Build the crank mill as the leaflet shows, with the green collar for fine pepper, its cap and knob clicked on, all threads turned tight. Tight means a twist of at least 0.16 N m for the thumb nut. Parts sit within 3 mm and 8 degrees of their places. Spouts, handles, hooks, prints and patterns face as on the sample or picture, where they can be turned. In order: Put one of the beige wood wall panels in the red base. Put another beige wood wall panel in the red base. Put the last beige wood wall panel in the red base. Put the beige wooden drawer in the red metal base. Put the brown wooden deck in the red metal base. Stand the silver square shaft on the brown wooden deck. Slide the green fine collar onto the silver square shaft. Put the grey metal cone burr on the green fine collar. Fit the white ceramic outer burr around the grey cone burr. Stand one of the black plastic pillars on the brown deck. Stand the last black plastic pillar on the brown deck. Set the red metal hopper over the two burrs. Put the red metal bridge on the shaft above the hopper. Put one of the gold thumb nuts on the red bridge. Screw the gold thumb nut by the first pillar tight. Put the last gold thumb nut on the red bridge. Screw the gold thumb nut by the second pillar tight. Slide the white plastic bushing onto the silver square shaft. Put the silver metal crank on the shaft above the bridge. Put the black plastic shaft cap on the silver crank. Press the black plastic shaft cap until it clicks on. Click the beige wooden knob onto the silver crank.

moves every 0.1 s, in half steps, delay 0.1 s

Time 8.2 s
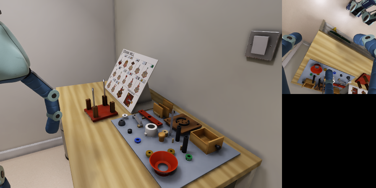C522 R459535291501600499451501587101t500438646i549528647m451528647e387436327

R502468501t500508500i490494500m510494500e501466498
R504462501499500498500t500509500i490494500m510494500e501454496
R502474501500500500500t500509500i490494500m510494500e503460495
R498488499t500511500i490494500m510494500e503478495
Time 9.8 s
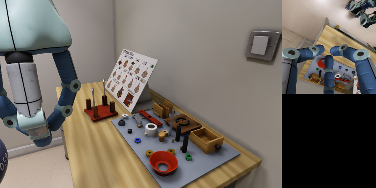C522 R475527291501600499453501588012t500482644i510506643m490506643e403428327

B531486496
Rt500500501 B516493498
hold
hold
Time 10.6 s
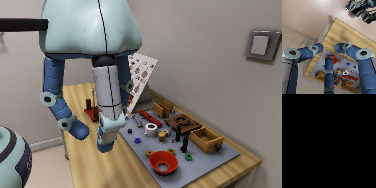C522 R489527291501600499454501589026t500479647i518511647m482511647e418428328

hold
R503492512
R509484526
R516488551500502500500
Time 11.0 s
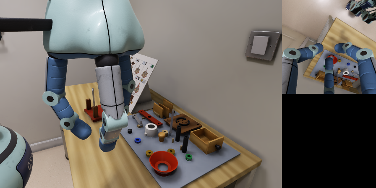C522 R489527292501600499454501589026t500479647i518511647m482511647e418428329

R523496575500506500500
R527506590502508499500
R531512595502508499500
R532514599502510499500
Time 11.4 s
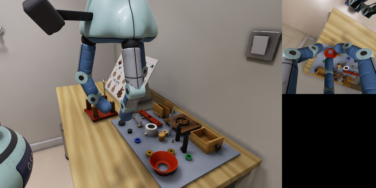C522 R494526307501600499457501590026t500479647i518511647m482511647e418427332

R532516601502510499500
R530518602502510499500
R532520599502510499500
R531520597504510499500
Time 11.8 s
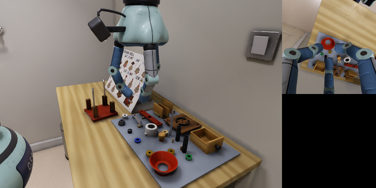C522 R501529329501600500464501593026t500479647i518511647m482511647e422429336

R532522599504510499500
R532522601502510499500
R532522599502510499500
R531522597502510499500
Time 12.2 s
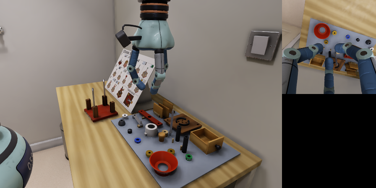C522 R508534351501600500471500596026t500479647i518511647m482511647e430432341

R532522599502510499500
R532522599501510498500
R530522600503510497500
R530520600504510499500
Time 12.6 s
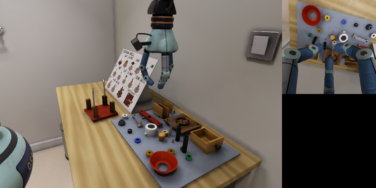C522 R515539372502600501478500598026t500479647i518511647m482511647e439437349

R531520597502510499500
R531522597502508499500
R532524599501508498500
R532522599501510498500
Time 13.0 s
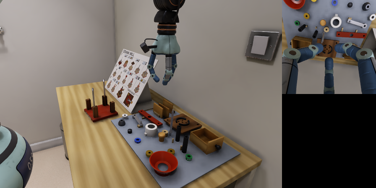C522 R522543394502600502485499599026t500479647i518511647m482511647e448446359

R531522597504510499500
R531524597504510499500
R532526599501510498500
R532530599501510498500
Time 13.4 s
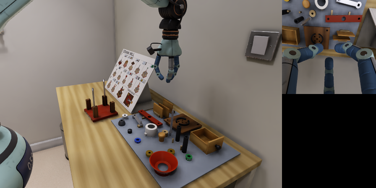C522 R529548415503600502493498600026t500479647i518511647m482511647e456458371

R529534598502510499500
R530540591502508499500
R528550584501504498500
R517570553501502498500
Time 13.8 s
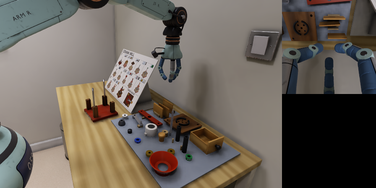C522 R535555436503600502500498600026t500479647i518511647m482511647e463480384

R507584519
R504580501
R502564499
R500546500
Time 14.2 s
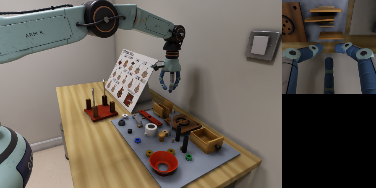C522 R537572443504600502501497600026t500479647i518511647m482511647e467496389

R500528500
R502512499
hold
R500500500
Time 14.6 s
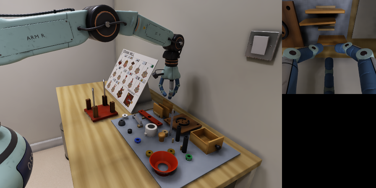C522 R537579443504600503501497600026t500479647i518511647m482511647e467499390

hold
R500502500
R498514501
R496528501
R497540503
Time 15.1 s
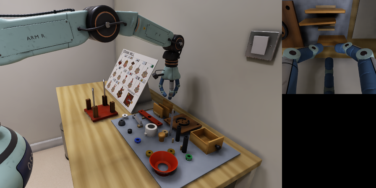C522 R537580443504600503501497600026t500479647i518511647m482511647e467499390

R499542502500498500500
R501536502
R501524502
R501512502
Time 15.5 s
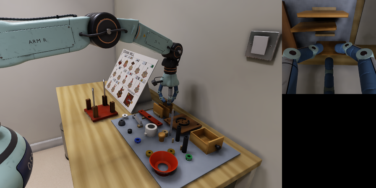C522 R537589444504600503500497600026t500479647i518511647m482511647e468504391

hold
hold
hold
Rt500506500i496497500m504497500
hold
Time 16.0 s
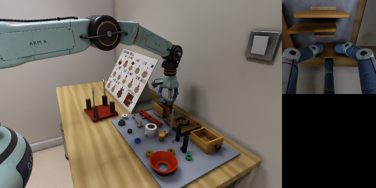C522 R537590444504600503500497600026t500479647i518511647m482511647e468505391

Rt500506500i496497500m504497500
Rt500506500i495497500m505497500
Rt500505500i495498500m505498500
Rt500506500i495498500m505498500
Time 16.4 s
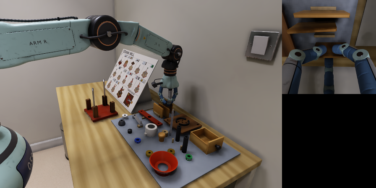C522 R537590444504600503500497600012t500487647i513507647m487507647e468505391

Rt500501500i495497500m501500500
Ri495497499
Ri494497499
Rt500503499i497499499m503498499
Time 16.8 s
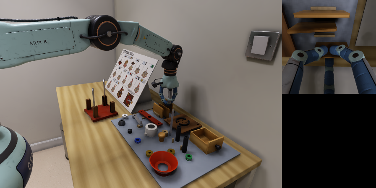C522 R537590444504600503500497600007t500489647i508504647m488508648e468505391

Rt500509496i491496494m511493494
Rt500514493i484492489m518489489
Rt500516491i480489486m522487485
hold
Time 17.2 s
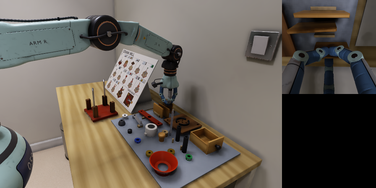C522 R537590444504600503500497600002t500492646i506503646m489506647e468505391

hold
hold
R500484500
R500464500
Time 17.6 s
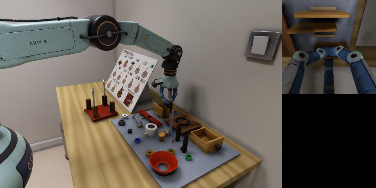C522 R537590444504600503500497600001t500493646i506502646m489506647e468505391

R500438500
R499418498
R499402498
R495394497
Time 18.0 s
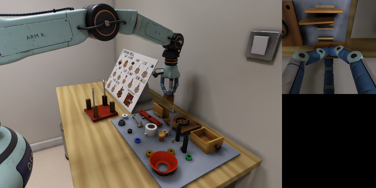C522 R537575444504600503500497600001t500493646i506502646m489506647e467498390

R479404491
R458418483
R430442474500498500500
R408466468502496499500
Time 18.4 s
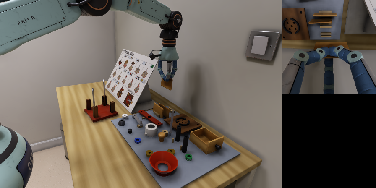C522 R531556441504600503500497600001t500493646i506502646m489506647e462481387

R396480469
R392486476500496500500
R390490485
R390492491500496500500
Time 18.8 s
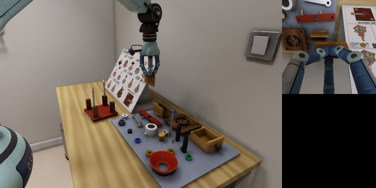C522 R508551436506600505496495600001t500493646i506502646m489506647e447456380

R391494497
R391494505500498500500
R394496515500496500500
R394500521500496500500
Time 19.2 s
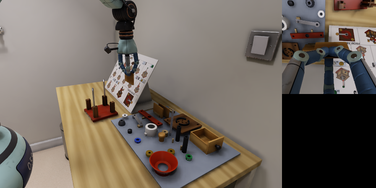C522 R484550436507600506494495600001t500493646i506502646m489506647e434444375

R396508529500496500500
R403518533
R434548525500498500500
R468576513
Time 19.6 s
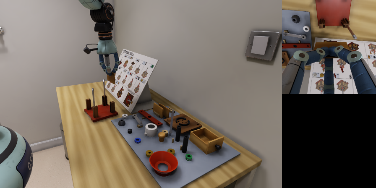C522 R463553443508600506492495600001t500493646i506502646m489506647e424440376

R489582505
R498566501
R502546499
R500530500
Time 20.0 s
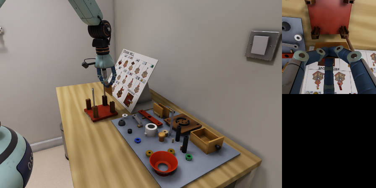C522 R460569444507600506491495599001t500493646i506502646m489506647e426445384

R500514500
R500504500
hold
hold
hold
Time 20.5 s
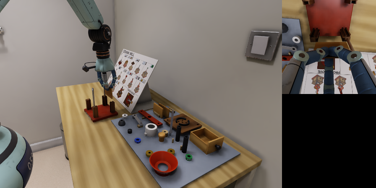C522 R461571444507600506491494599001t500493646i506502646m489506647e427447385

R499504498
R499508496
R499510496
R499510498
R500510500
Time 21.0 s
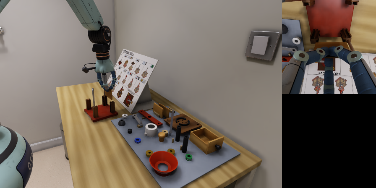C522 R460573443507600506491494599001t500493646i506502646m489506647e427447386

R500510500
R500510500
R500508500
R502508499
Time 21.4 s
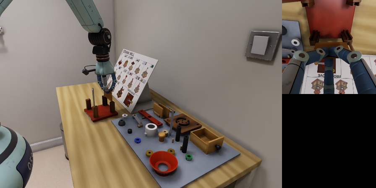C522 R460575443507600506491494599001t500493646i506502646m489506647e428448387

R500506500
hold
R500500500
hold
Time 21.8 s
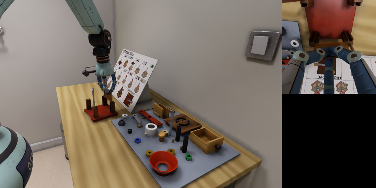C522 R460576443507600506491494599001t500493646i506502646m489506647e428449387

hold
R500508500
R500518500
R500530500
R500538500
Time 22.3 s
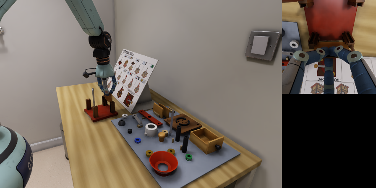C522 R460579443507600506491494599001t500493646i506502646m489506647e429450388

R500538500
R500532500499500498500
R500524500
R500516500
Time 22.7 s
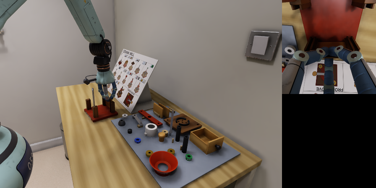C522 R460586443508600506491495599001t500493646i506502646m489506647e431454392

R500508500
hold
Ri482491487
hold
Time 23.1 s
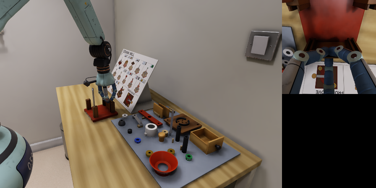C522 R460588443508600506491495599001t500493646i506502646m489506647e431455393

Rt500513492i483492488m519489487
Rt500506497i492496495m509495495
R501500502t500499500i501500500m499500500
R501498502t500497500i502501500m498501500
Rt500496500i504502500m497502500
Rt500489500i510507500m491505499
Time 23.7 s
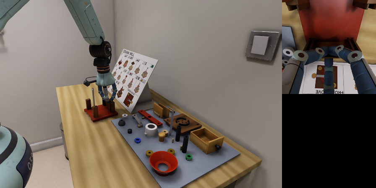C522 R460588443508600506491495599005t500491646i507503646m487507647e431455393

Rt500488500i511508500m492505499
Rt500492501i508506501m496502500
Rm500500501
R500488500m502499500
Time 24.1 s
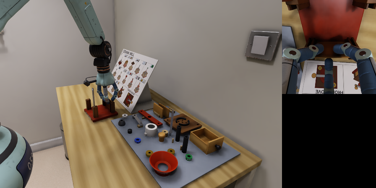C522 R460588443508600506491495599026t500479646i517509646m480511646e431455393

R500472500
R499448498
R499424498
R506408498
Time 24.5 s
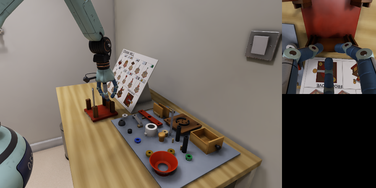C522 R460582443508599506491495599026t500479647i518510647m482510646e430452390

R514402498499504502500
R538420496497514503500
R564450492494526502500
R580470490494536502500
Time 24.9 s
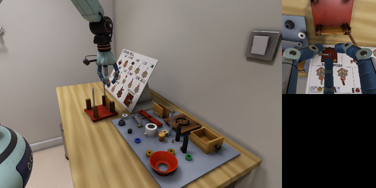C522 R464562442507600505496495600026t500479647i518510647m482510646e426444381

R584480489495538504500
R586484488495538504500
R586488488495536504500
R586488488495538504500
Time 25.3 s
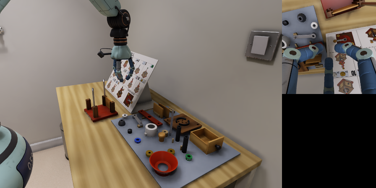C522 R482557440505600499523500597026t500479647i518510647m482510646e434448381

R584488489495538504500
R586490488497536503500
R586492488497536505500
R588496488497538505500
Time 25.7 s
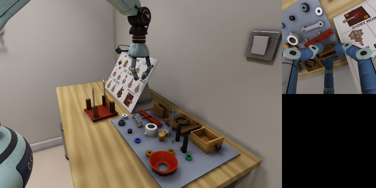C522 R501554437501600495549504587026t500479647i518510647m482510646e445456383

R586500488497538505500
R586504488497538505500
R586508488497536505500
R576530489499532504500
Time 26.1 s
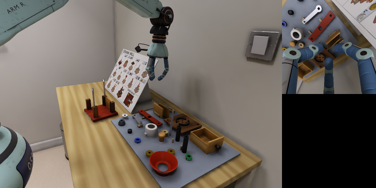C522 R520554434494600493572509569026t500479647i518510647m482510646e457471385

R562556491499524502500
R540580495498516501500
R516594500
R502588501
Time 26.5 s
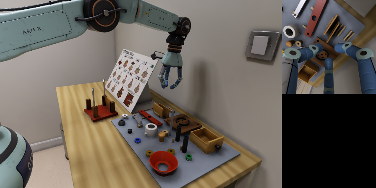C522 R533565432490599493583512554026t500479647i518510647m482510646e468493386

R501574502
R501554502
R500538500
R500518500
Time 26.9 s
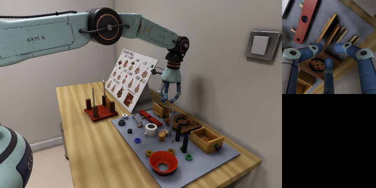C522 R533582432490599493583512554026t500479647i518510647m482510646e469501387

hold
hold
R500510500t500503499i498499500m502499500
R498520501t500504499i497498499m503499499
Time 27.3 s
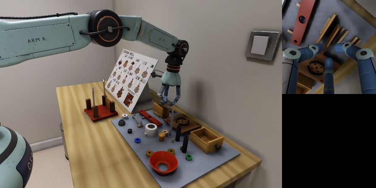C522 R533584432491599493583512554026t500479647i518510647m482510646e470502387

R500524500t500508497i490495496m509495496
R500522500t500503499i496498499m503498499
R502518499502500499500t500507497i491495496m509495496
R502512501t500500501i500500501m499500501
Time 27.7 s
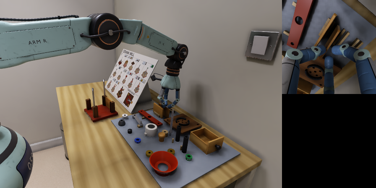C522 R533589432491599493583512554012t500485645i512507644m488507644e470504388

R501506502t500497502i504502502m497502502
Rt500495503i507503504m494503504
R500500500i505502502m496502502
Rt500499500
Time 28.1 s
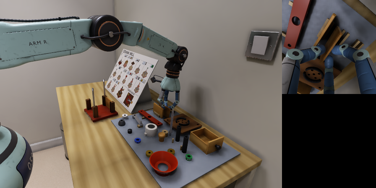C522 R533590432491599494583511554016t500483647i513508646m486508646e470505388

hold
Rt500506500i495497500m504498500
Rt500505500
Rt500505500m504498500
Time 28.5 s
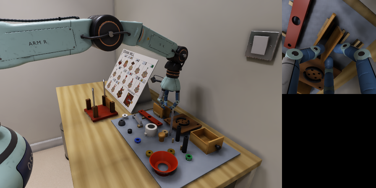C522 R533590432491599494583511554018t500483647i515508647m485509647e470505388

Rt500506500i495497500m505497500
Rt500501500i497498500m505497500
Rt500500499i499500499
Rm506496499
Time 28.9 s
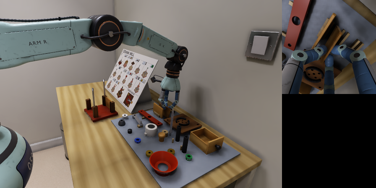C522 R533590432491599494583511554009t500488648i510506648m489507648e470505388

Ri500500499m506496499
Rt500509496i491494495m507495495
Rt500515493i484490490m513491490
Rt500519490i480487487m517488486
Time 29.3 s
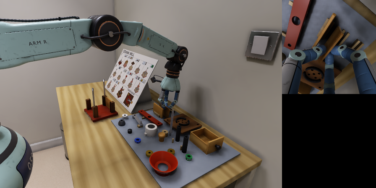C522 R533590432491599494583511554005t500487647i509506646m494505647e470505388

Ri483488488
hold
hold
R500484500
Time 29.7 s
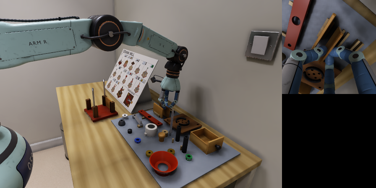C522 R533590432491599494583511554001t500489646i506505645m495504646e470505388

R500466500
R500444500
R500424500i485488489m516487487
R500408500
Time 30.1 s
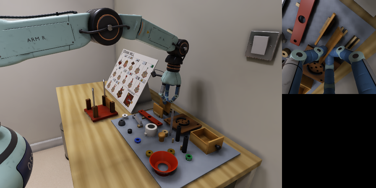C522 R533581432491599494583511554001t500489646i506505645m495504646e469501387

R498398501
R492398500501502502500
R484404500499508502500
R466424503498520501500t500517491i485487489m515486487
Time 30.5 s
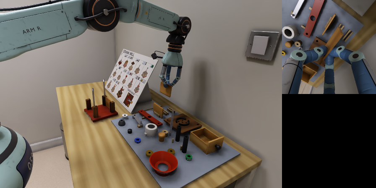C522 R532560432490599495584511553001t500488646i506505645m495504646e468491386

R448446506499530498500
R434460508502536499500
R428470510500536500500
R426478510500536500500
